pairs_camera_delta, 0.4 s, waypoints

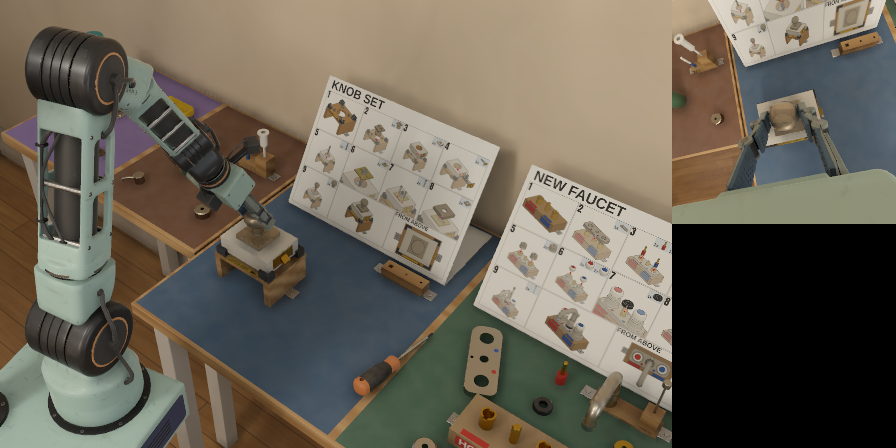R -156 -18 1515, 30 39 87, 79 42 -45, 48. Base. Camera 1963, 1 -75 -66

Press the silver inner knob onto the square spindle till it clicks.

position x=+0 y=+8 z=+6 grip=-9
